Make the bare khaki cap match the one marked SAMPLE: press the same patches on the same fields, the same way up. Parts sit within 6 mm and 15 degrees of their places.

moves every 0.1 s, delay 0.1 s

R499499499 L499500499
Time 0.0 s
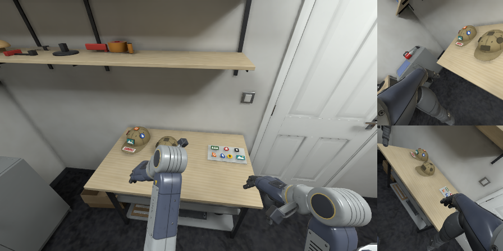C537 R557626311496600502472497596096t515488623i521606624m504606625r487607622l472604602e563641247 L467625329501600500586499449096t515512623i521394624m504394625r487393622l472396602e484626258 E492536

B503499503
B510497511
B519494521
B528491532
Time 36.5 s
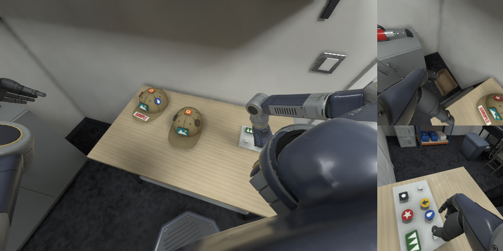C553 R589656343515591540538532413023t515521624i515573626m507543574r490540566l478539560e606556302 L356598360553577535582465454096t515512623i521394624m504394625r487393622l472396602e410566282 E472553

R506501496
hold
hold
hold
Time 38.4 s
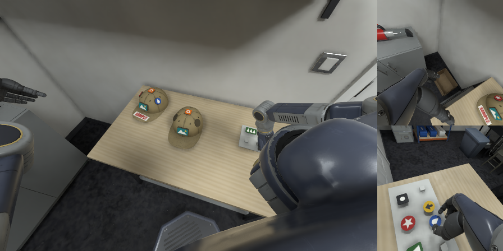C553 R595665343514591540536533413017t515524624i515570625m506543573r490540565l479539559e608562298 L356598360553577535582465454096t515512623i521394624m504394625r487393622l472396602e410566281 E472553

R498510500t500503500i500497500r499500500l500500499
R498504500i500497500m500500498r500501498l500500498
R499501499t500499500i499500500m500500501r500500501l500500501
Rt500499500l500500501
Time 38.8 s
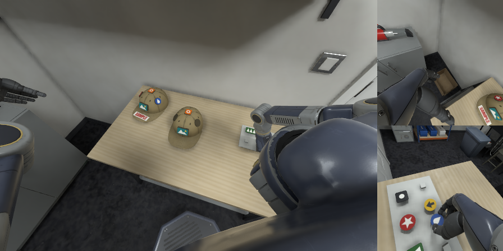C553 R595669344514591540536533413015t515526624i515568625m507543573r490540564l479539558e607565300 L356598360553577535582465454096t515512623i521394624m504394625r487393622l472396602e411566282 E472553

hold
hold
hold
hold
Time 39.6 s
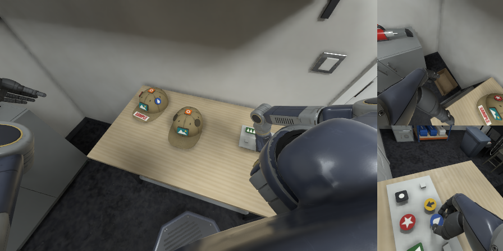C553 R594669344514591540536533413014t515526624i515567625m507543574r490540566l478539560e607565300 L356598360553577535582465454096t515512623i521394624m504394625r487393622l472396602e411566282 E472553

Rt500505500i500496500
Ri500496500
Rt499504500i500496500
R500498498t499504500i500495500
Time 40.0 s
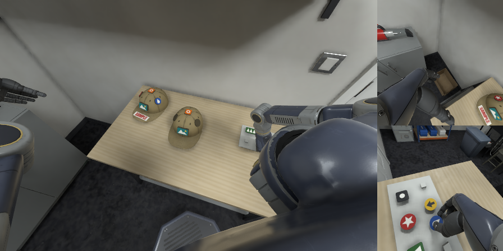C553 R595669344514591540536533413006t516532624i515563625m507543574r490540566l478539560e607565300 L356598360553577535582465454096t515512623i521394624m504394625r487393622l472396602e411566281 E472553

Rt500504500
Rt500505500i500495500
R500498499t500505500i500495500
R501495499t500505500i501495500
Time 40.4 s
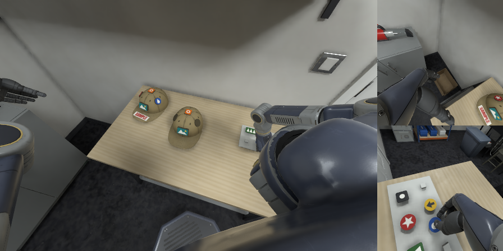C553 R595669344514591540536533413000t515537625i516558626m507543574r490540566l478539560e607565299 L356598360553577535582465454096t515512623i521394624m504394625r487393622l472396602e411566281 E472553

R501491498t500505500i501495500
R501482498t500502499i500497499
R501474499t501505498i501494498m500500498r500500498l501500498e502481497 Le498500499
R500481499m500500497r500500497l501500497
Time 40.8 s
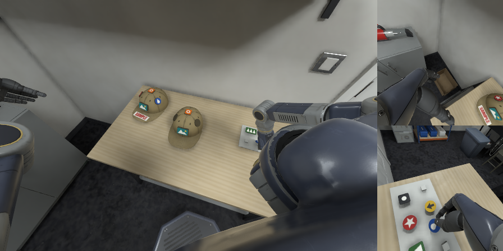C553 R595665344514591540536533413000t515541625i516554626m507543574r490540566l478539560e608562298 L356598360553577535582465454096t515512623i521394624m504394625r487393622l472396602e411566281 E472553

R499493499m500500497r500500497
Rt500505499m500500497r500500497l500501498
Rm500500497r500501498l500501498
Rr500501498
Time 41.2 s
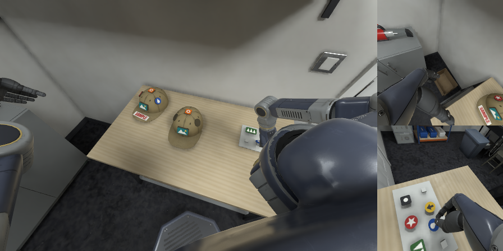C553 R595659344514591540536533413000t515541624i517553625m507543571r490540563l479540556e608558297 L356598360553577535582465454096t515512623i521394624m504394625r487393622l472396602e410566281 E472553

Rm500501498
R500499498500503499500t500502499i500497499m500501500
R501498497500508498500t500493500i499506500m500500502r500500502l500500502
R501497497499512498500t500483500i499516500m500500505r500500503l500500503
R502496497498516499500t500481500i499519500m500500505r500501503
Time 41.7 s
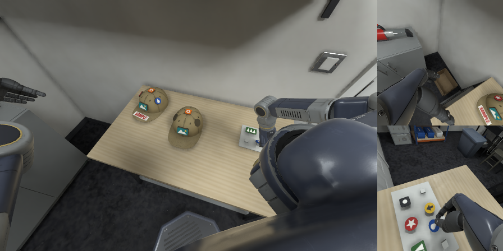C553 R596659344517591539531532411000t515540624i516553625m507544569r490541562l479540555e608558298 L356597360553577535582465454096t515512623i521394624m504394625r487393622l472396602e410566282 E472553

R503496498498518499500m500500502r500500502
R504496498498518499500m500500501r500500502l500500501
R504496499499518499500
R504496499499518499500l500499501e497503506
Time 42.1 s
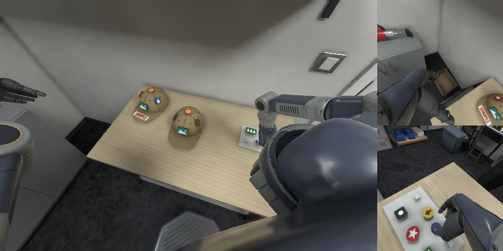C553 R597658343528591530508529405021t515522624i515572625m507544573r490541565l478540558e608560299 L356598360553577535582465454096t515512623i521394624m504394625r487393622l472396602e410566281 E472553

R504496500499518499500e497501506
R504496501499518499500
R504497502500518500500
R504497501500518500500
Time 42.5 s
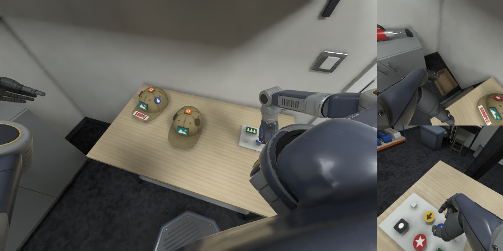C553 R600656343536591520482528406022t515521624i515572625m507544574r490541566l478539559e607561301 L356597360553577535582465454096t515512623i521394624m504394625r487393622l472396602e410565281 E472553

R505497501500519500500
R504497502500519500500
R504497503500518500500
R505497503500518500500e498503502
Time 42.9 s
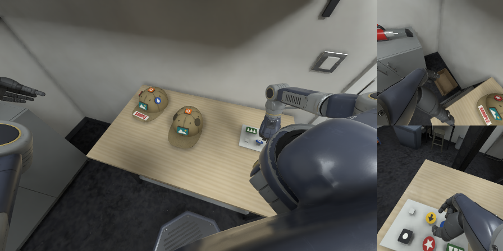C553 R602655344540591509456527414022t515521624i515572625m507544574r490541566l478539559e607564301 L356597360553577535582465454096t515512623i521394624m504394625r487393622l472396602e410565281 E472553

R505497503501518501500e498502504
R504497503501518501500
R504498503501518501500
R505497503501518501500
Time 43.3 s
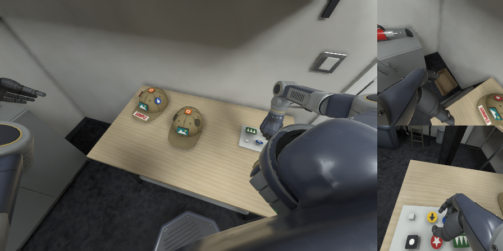C553 R604654345540592498434527430022t515521624i515572625m507544574r490541566l478539559e606566301 L356597360553577535582465454096t515512623i521394624m504394625r487393622l472396602e410566281 E472553

R505497503501518501500
R505498503501518501500
R505498503501518502500
R505498503501518502500e499502502
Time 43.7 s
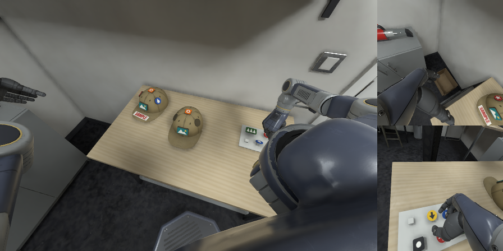C553 R606654347537592488417527451022t515521624i515572625m507544574r490541566l478539559e606569301 L356597360553577535582465454096t515512623i521394624m504394625r487393622l472396602e410566281 E472553

R505498503501518502500e499501502
R505497504501518503500e499504499
R505498503501518503500e500507498
R505499503501518503500
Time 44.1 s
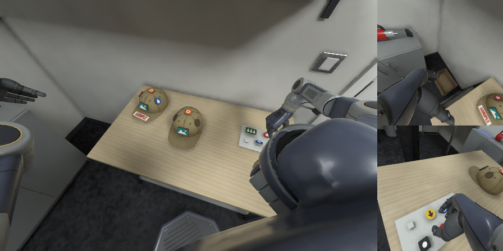C553 R608654349528594480406523476022t515521624i515572625m507544574r490541566l478539559e606571300 L356598360553577535582465454096t515512623i521394624m504394625r487393622l472396602e410566281 E472553

R504498503501518503500
R505498503501518503500
R505499504501518504500
R505499504500518504500
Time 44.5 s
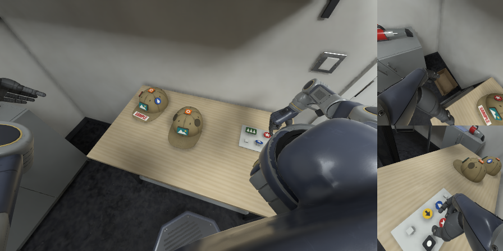C553 R610653350518595475402519503022t515521624i515572625m507544574r490541566l478539559e607573298 L356598360553577535582465454096t515512623i521394624m504394625r487393622l472396602e410566281 E472553

R504499504500518504500
R504499503501518504500
R505499503501518504500
R505499503500518504500e501503498
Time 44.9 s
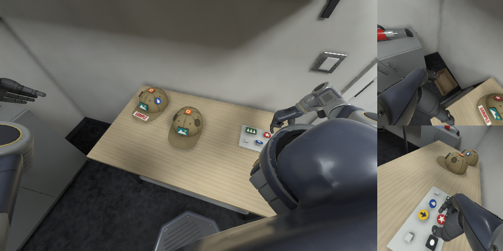C553 R611653352506596472404513526022t515521624i515572625m507544574r490541566l478539559e607577297 L356598360553577535582465454096t515512623i521394624m504394625r487393622l472396602e410566281 E472553

R505500503499518505500
R505500504500519505500
R504501504500518505500
R504501503499518505500
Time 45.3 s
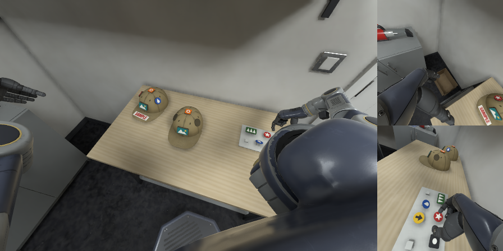C553 R613653355489596472417506555022t515521624i515572625m507544574r490541566l478539559e607579295 L356597360553577535582465454096t515512623i521394624m504394625r487393622l472396602e410566281 E472553

R503501503499518505500
R503502503499518505500
R503503503499518505500
R503503503499519506500e502504490
